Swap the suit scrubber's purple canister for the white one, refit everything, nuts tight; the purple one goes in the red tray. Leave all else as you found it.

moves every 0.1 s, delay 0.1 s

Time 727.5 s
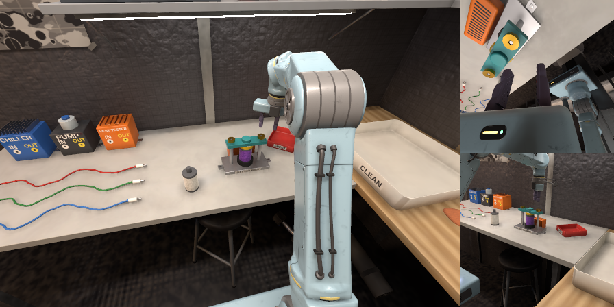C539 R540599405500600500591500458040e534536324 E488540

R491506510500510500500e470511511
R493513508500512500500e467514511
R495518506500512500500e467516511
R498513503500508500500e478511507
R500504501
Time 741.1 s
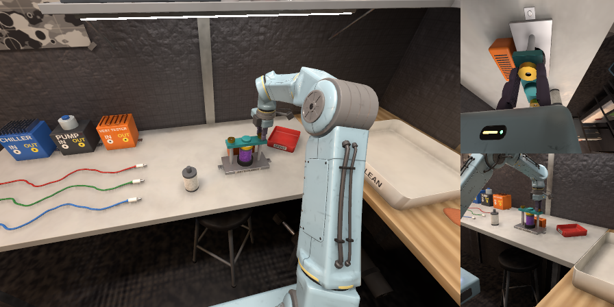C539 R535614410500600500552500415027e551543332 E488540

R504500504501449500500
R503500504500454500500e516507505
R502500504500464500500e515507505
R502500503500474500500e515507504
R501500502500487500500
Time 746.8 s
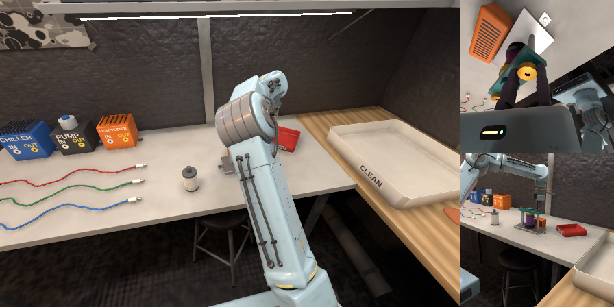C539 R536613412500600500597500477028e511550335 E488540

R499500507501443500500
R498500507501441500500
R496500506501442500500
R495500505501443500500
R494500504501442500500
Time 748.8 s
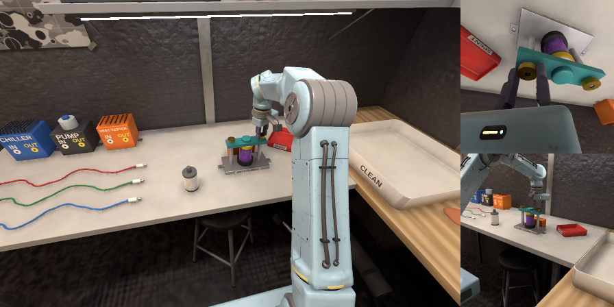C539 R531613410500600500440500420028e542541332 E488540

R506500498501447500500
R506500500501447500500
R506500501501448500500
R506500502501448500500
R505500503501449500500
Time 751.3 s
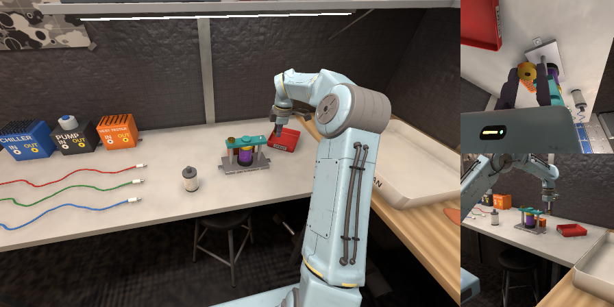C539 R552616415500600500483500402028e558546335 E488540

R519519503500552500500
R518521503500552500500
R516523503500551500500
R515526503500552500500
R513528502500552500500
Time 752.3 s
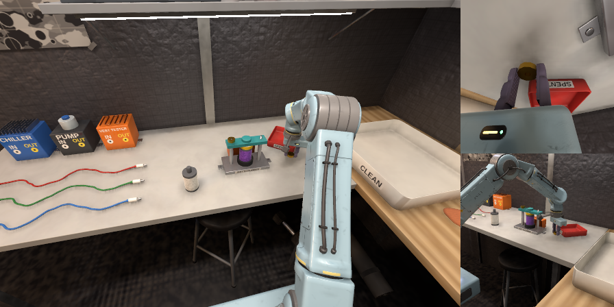C539 R565643417500600500405500532028e554554344 E488540

R499514500500503500500
R500508500
hold
hold
R501501500500500500511
R500500500
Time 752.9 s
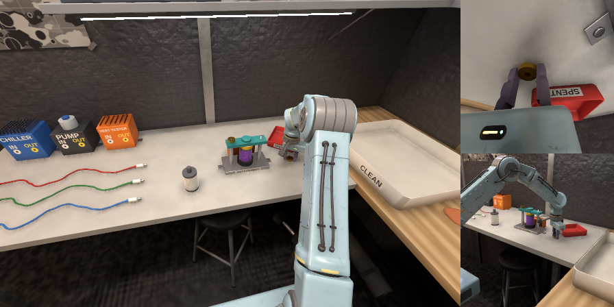C539 R565646417501600500406500535028e554556345 E488540

R498500501
R496499501
hold
hold
hold
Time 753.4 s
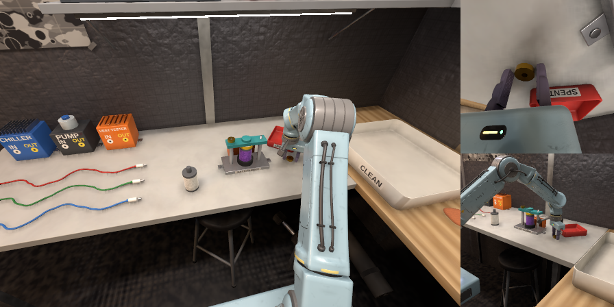C539 R564646417501600500406500535040e554556345 E488540

R500488500500503500500
R500474500500508500500
R499461500500520500500
R497453500500533501500
R491452498500543501500
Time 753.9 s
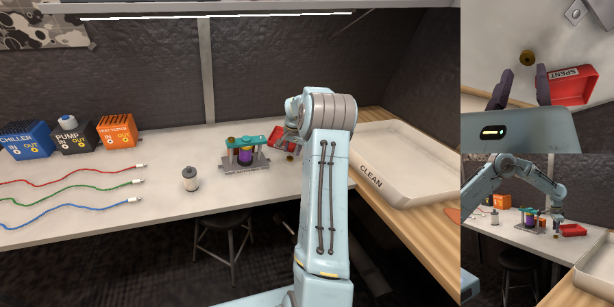C539 R563630417500600500421500561040e550550341 E488540

R485455496499549500500
R477464495499550500500
R472471494499551500500
R469479492499549501500
R466485492500548501500
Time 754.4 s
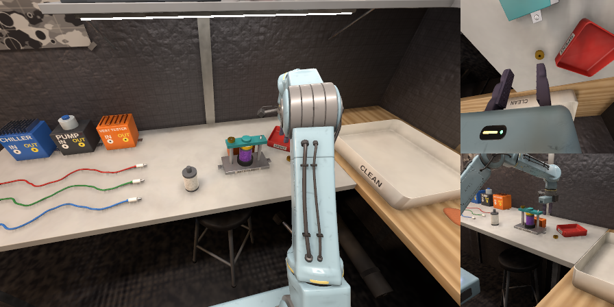C539 R550611414500600500504500600040e536544335 E488540

R464489492500548500500
R463493492499547500500
R463494492499546500500
R463494491499546500500
R462494491499546500500
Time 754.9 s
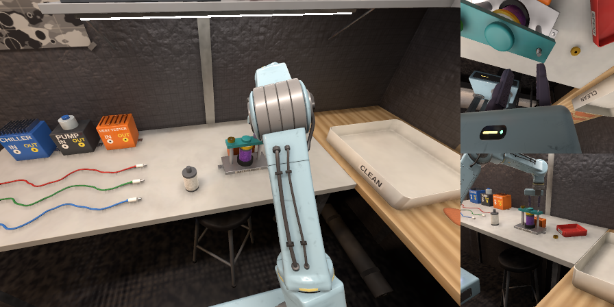C539 R530606410500600500581500558040e520542329 E488540

R462494491500546500500
R463496491500546500500
R464499492500547500500
R470506494499543500500
R482515496499533501500e473511498
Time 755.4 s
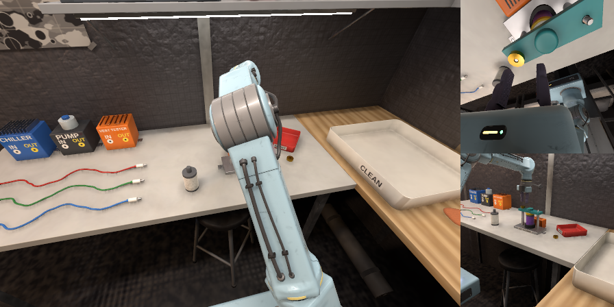C539 R510605405501600500597499476040e505544324 E488540

R492521499500521500500e473514501
R497521500500510500500e478514503
R498515500e486511503
R500507501
hold
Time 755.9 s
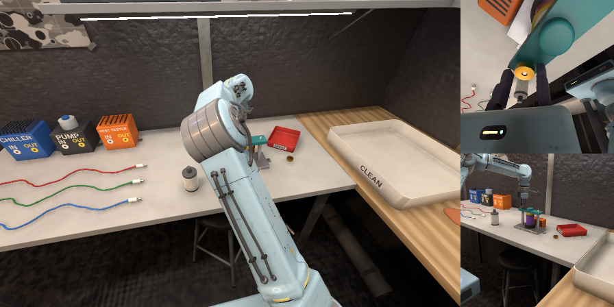C539 R508614405500600500590500457040e495550325 E488540

hold
hold
R498500501500500500460
R497500502e494505501
hold
hold
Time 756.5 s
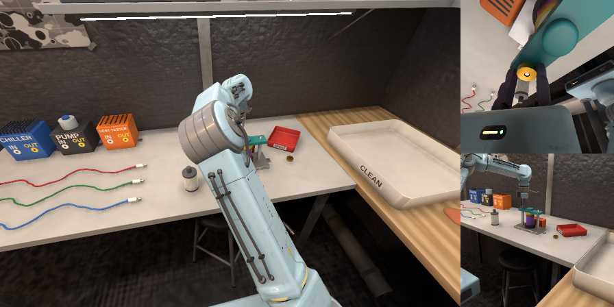C539 R507614405500600500590500457029e494551326 E488540

hold
R500500500500499500500
R500500501500494500500e498501500
R500500501501487500500
R500500502501478500500
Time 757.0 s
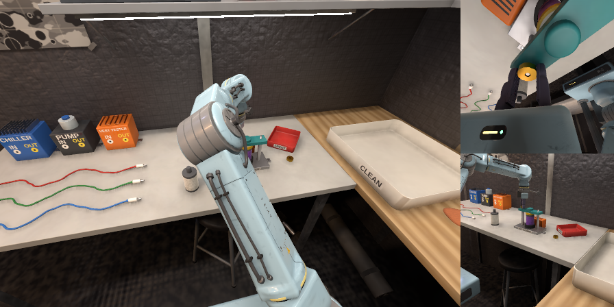C539 R507614406500600500594500466028e493552326 E488540

R501500503500470500500
R501500505500460500500
R500500506501452500500
R498500507501448501500
R497500507501444501500
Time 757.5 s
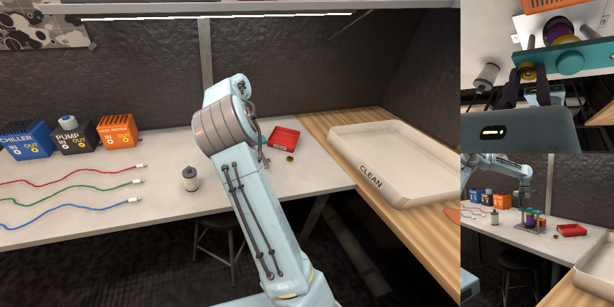C539 R507614408501600500590499543027e502548328 E488540

R495499506501443501500
R494499505501443500500
R493499503501443500500
R493499502501442500500
R492499500501442500500
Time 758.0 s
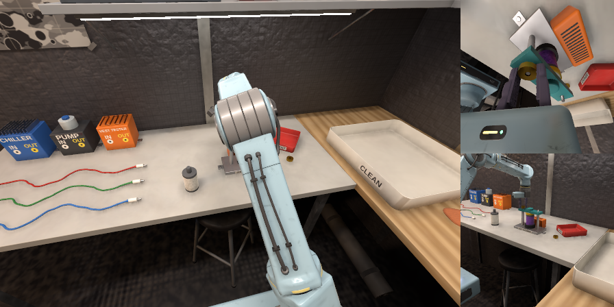C539 R504614410501600500502500600027e510546330 E488540

R492499499501444500500
R493499497501444500500
R494499496501442501500
R495499494500442501500
R496499493501443500500
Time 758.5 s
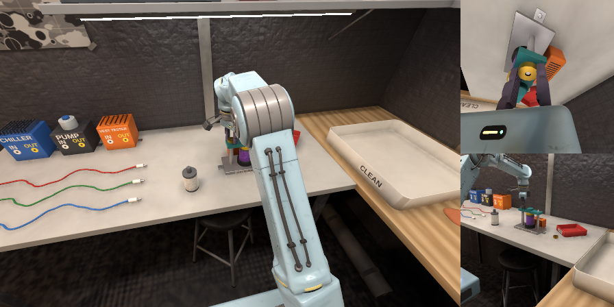C539 R501615409500600500412501548027e517544331 E488540

R497499493501444500500
R499499493500446500500
R501499493500445500500
R502499493500445500500
R503499494500447500500
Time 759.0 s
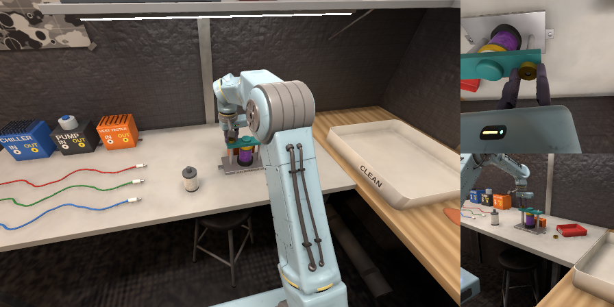C539 R501615406500600500415500447027e524542330 E488540

R504500494500447500500
R505500496501448500500
R506500497501448500500
R507500498500448500500
R507500500500448500500
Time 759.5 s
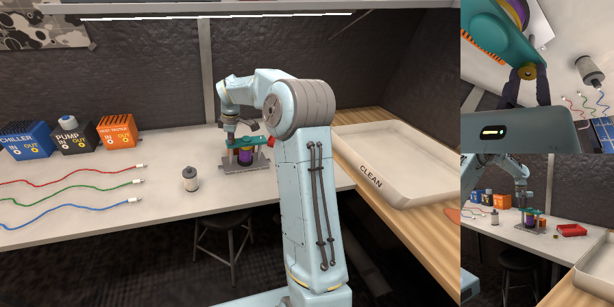C539 R503615404500600500498500400027e532541330 E488540

R507500501501447500500
R506500502501449500500
R506500504501448500500
R505500505500449500500
R504500505500450500500
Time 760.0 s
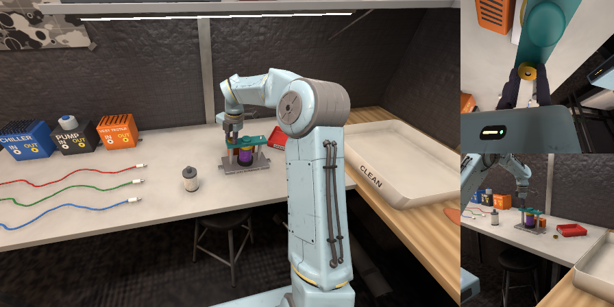C539 R506615405500600500583500445027e539542333 E488540

R503500505501456500500e513507507
R502500505501464500500e511507507
R501500504500477500500
hold
R501500501500499500500
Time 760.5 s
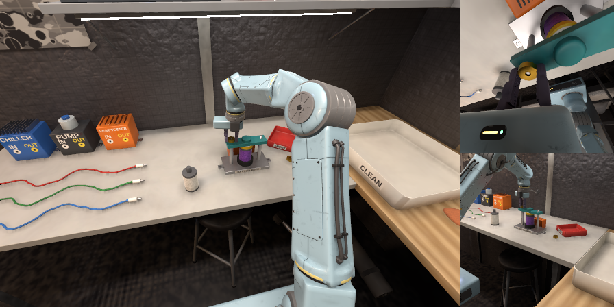C539 R507614407500600500600500497027e543545336 E488540

hold
R501500501500501500511
hold
R503500501
R502500498500510500500
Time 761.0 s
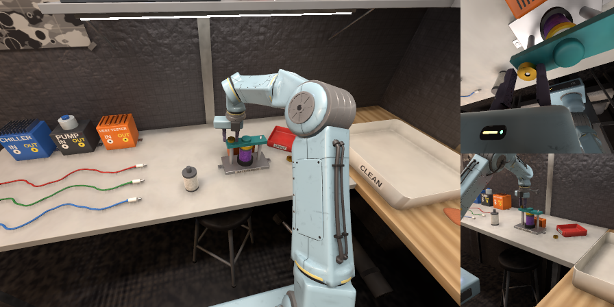C539 R508614407500600500600500496038e544545336 E488540

R502500496500523500500
R499500494500536500500
R497500493500545500500
R495500493500548500500
R495500494500550500500
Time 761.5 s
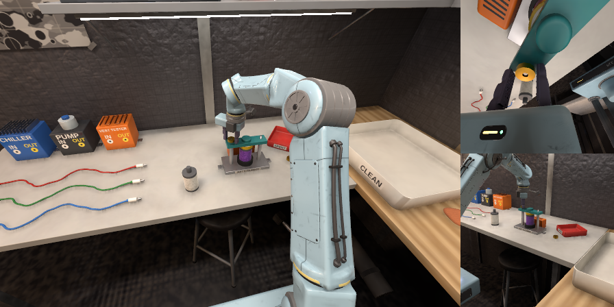C539 R507614404501600500575500433038e539542332 E488540

R494500495500551501500
R493500497500551501500
R492499498500550500500
R491500500500551500500
R492500501500552500500
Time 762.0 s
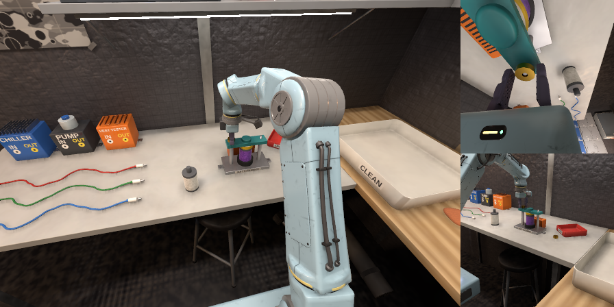C539 R503614403500600500487500401038e532540329 E488540

R493500503499552500500
R493500504499552500500
R494500506499553500500
R495500507500554500500
R496500508500555500500
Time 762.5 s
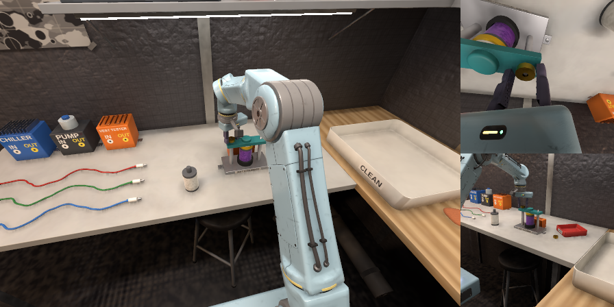C539 R500614405500600500409500459038e524541329 E488540

R498500509499555500500
R500500509499555500500
R502500508500557500500
R504500508500558500500
R506500507499558500500
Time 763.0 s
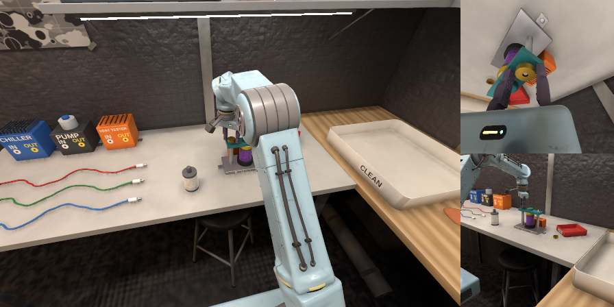C539 R500614410500600501421500561038e517545331 E488540

R507501506499557500500
R508500504500558500500
R509500502499557500500
R509500500499558500500
R509500498500558500500
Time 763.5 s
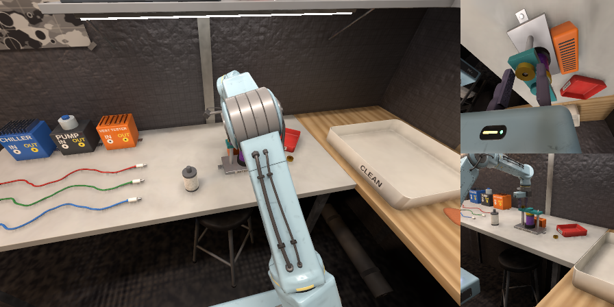C539 R504614412501600500519500598038e510547331 E488540

R508500496500557500500
R507500494500558500500
R506501493499558500500
R504500492499558500500
R502501491499558500500
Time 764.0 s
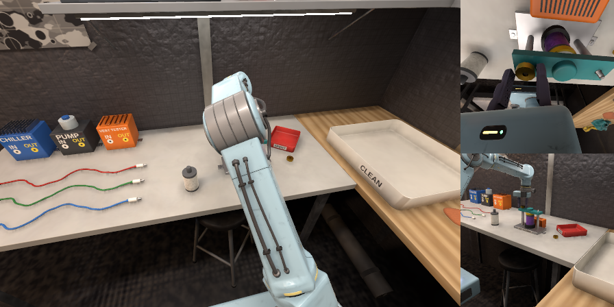C539 R508614408500600500596500528038e502548328 E488540

R500500491500555500500
R499501494500545500500
R498500496500532500500e482509497
R498500498500516500500e487507499
R498500499500504500500
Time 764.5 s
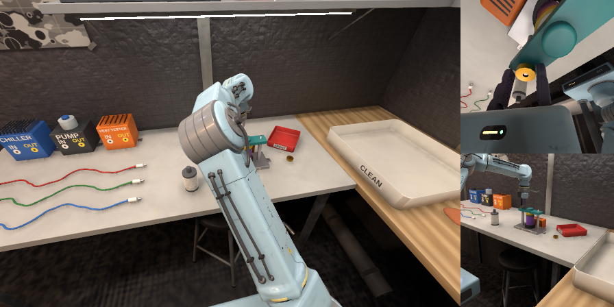C539 R507613405500600500591500458038e493551325 E488540

hold
hold
R499501501500499500462
Re496504502
R499500501
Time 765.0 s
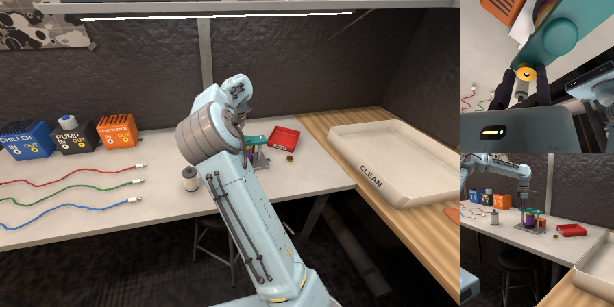C539 R507614405500600500591500458030e492552325 E488540

R500500501500498499500
R500500502500487500500e501501502
R501500503500473500500
R500500505500458500500
R499500506501447500500
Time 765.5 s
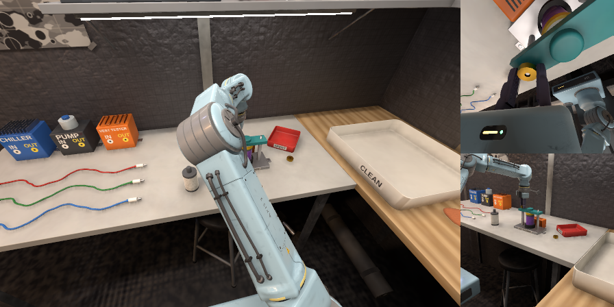C539 R507614407500600500600500496029e495551327 E488540

R498499507501443500500
R497499506500442500500
R495499505500442500500
R494499504501443501500
R494499502501443501500
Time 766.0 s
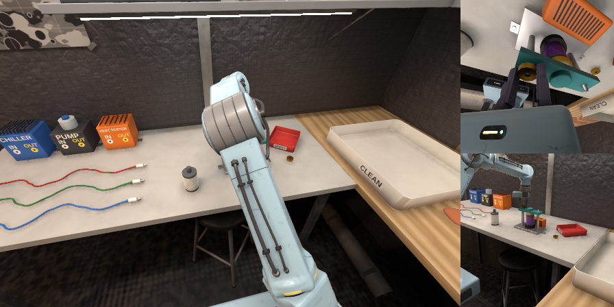C539 R505614410501600500549500587029e505548329 E488540

R493499501500442500500
R493499499500442500500
R493499498501443500500
R494499497501442500500
R495499495501442500500
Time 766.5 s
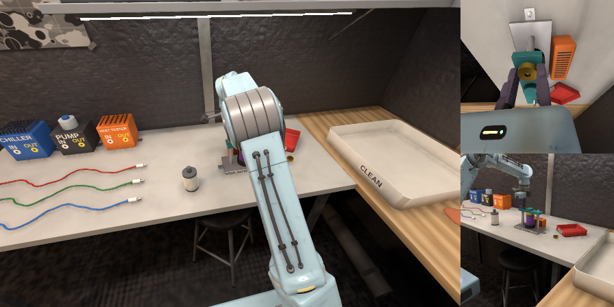C539 R502614410501600500443500582029e513545331 E488540

R496499495501444501500
R497499494500444501500
R499499494500446500500
R500499493501446500500
R501499494501445500500
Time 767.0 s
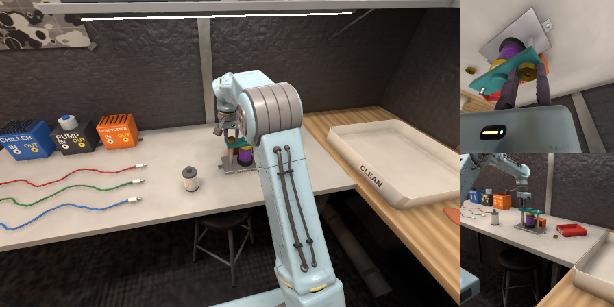C539 R500614407500600500400500491029e520543330 E488540

R503499494500444500500
R504499495500446500500
R505499496501448500500
R505499497501447500500
R506499498500446500500
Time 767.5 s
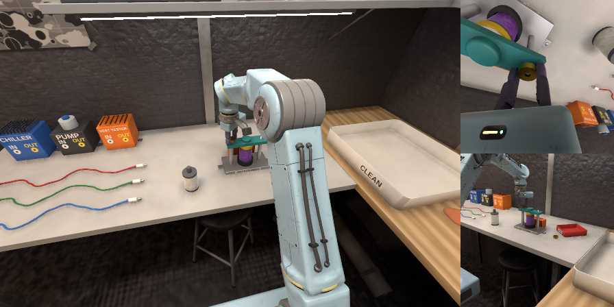C539 R502614404500600500456500410028e528541329 E488540

R506499500501447500500
R506499501501448500500
R506499502501448500500
R505499503501448500500
R505499504501449500500
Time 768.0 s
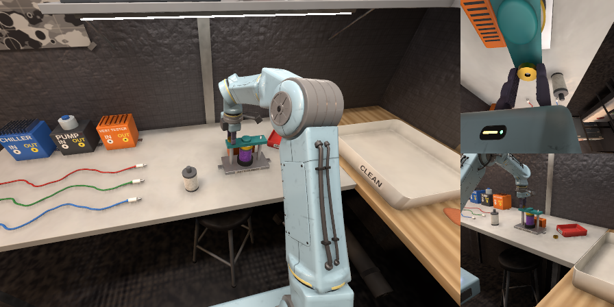C539 R506614404501600500552499414028e535541331 E488540

R504500505501449500500
R503500506500450500500
R502500506500453501500
R501500505500461501500e513506508
R500499504500474500500e513506507
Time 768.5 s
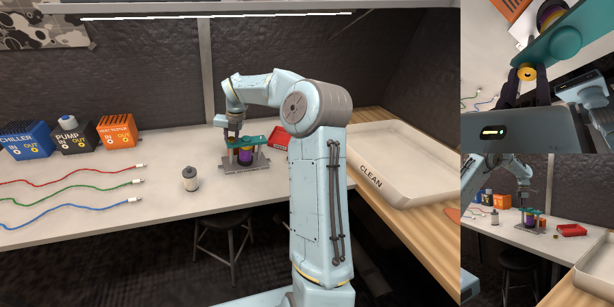C539 R507614407501600500599499486028e542544335 E488540

R500499502500489501500
hold
hold
R501499500500500500510
R502500500500503500509
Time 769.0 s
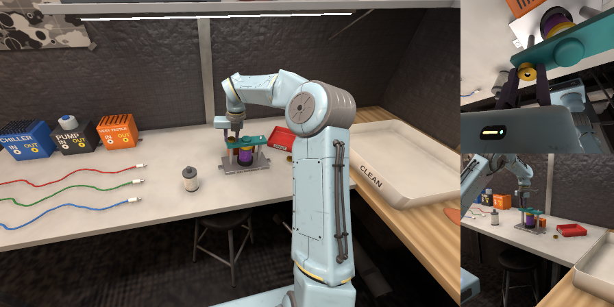C539 R507614407501600500600499497029e544545336 E488540

R502500498500514501500
R501500495500527501500
R499500493500539500500
R497500493500547500500
R495500494500549500500
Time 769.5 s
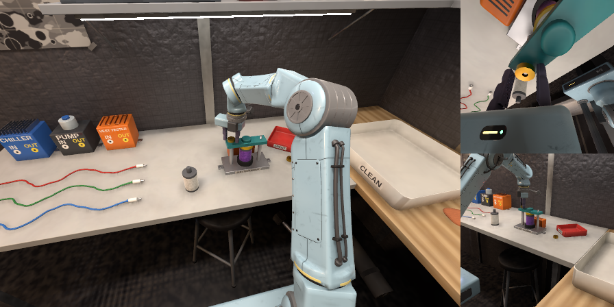C539 R507614405500600500583500444038e541542332 E488540

R494500494500550500500
R493500495500551500500
R493500497500550500500
R492500499500550500500
R492500500500551500500
